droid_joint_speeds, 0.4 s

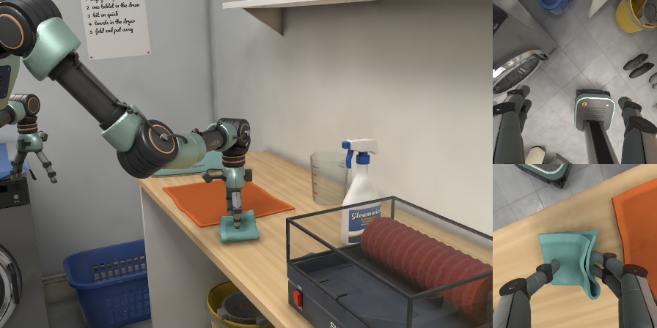R joints 13 34 74 33 -90 -35, 472 -482 848, 0 0 -100, 90 44 0, 43, tips 0 -31 146, 12 30 147, -12 30 147. L joints 24 0 79 0 -104 90, 544 237 889, 0 0 -100, 0 -100 0, 126, tips 0 75 145, 12 -74 147, -12 -74 147. Torso joints 810. Camera -739 -962 1352, 91 33 -26, 34 -94 -3

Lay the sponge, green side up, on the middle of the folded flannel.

[0.05, 0.04, 0.11, 0.03, -0.15, 0.05, 0.65, 0.000, 0.000, 0.000, 0.000, 0.000, 0.000, 0.000, 0.000, 0.000, 0.00, 0.00, 0.00, 0.00, 0.00, 0.00, 0.00, 0.000, 0.000, 0.000, 0.000, 0.000, 0.000, 0.000, 0.000, 0.000, 0.000]
